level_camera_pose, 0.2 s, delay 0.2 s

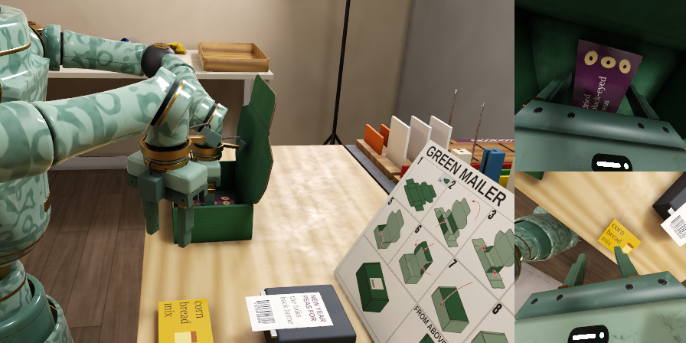R -118 389 676, -1 100 9, 87 6 -48, 50. L -90 521 1027, 1 100 1, 17 1 -99, 99. Base. Camera 542, 2 39 92, 100 -4 0
R470597419499600509587506452050 L477630507501600501517501401099 B500500500

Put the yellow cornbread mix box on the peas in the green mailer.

R474601413499600504599502485069 L478613507
